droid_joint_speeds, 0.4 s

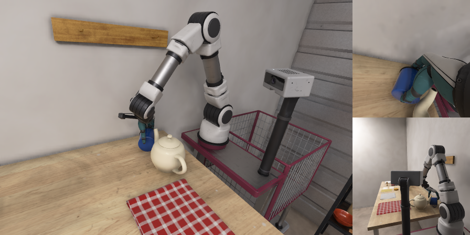R joints -1 21 3 122 -34 74 147, 640 -185 71, -14 -6 -99, -54 -83 13, 84, tips 15 -3 124, 21 100 126, 4 91 125, -12 91 121. Camera 992 500 514, -55 -73 -41, -82 56 11

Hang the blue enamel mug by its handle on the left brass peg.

[0.00, 0.00, 0.00, 0.00, 0.00, 0.00, 0.00, 0.17, 0.000, 0.000, 0.000, 0.000, 0.000, 0.000, 0.000, -0.016, 0.000, 0.000, 0.005, 0.000]
